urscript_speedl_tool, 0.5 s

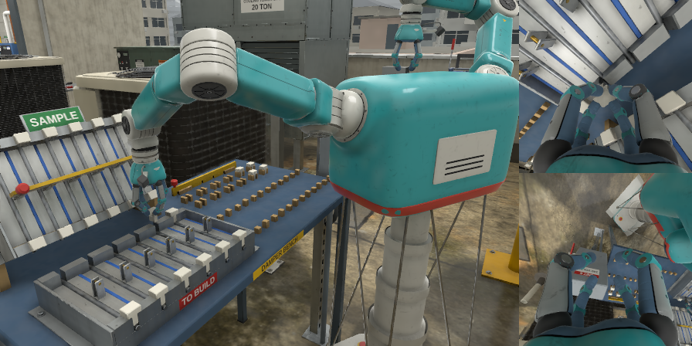R 467 92 1247, -1 100 0, -90 0 -43, 40, tips 0 -27 123, 26 0 123, 0 26 123, -26 0 123. L -268 389 830, 0 100 1, -56 1 -83, 21, tips 0 15 123, 14 0 122, 0 -19 123, -15 0 122. Base. Camera 488, 0 34 94, 100 1 0

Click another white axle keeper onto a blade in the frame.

speedl(in_tool([0.000, 0.000, 0.000, 0.00, 0.00, 0.00]), a=5) # right
rq_move(174) # right
set_thumb([0.000, 0.000, 0.000]) # right
set_index([0.000, 0.000, 0.000]) # right
set_middle([0.000, 0.000, 0.000]) # right
set_ring([0.000, 0.000, 0.000]) # right
speedl(in_tool([0.002, 0.003, 0.051, -0.01, 0.01, 0.00]), a=5) # left
rq_move(243) # left
set_thumb([0.000, 0.000, 0.000]) # left
set_index([0.000, 0.000, 0.000]) # left
set_middle([0.000, 0.000, 0.000]) # left
set_ring([0.000, 0.000, 0.000]) # left
set_base([0.000, 0.000, 0.000])
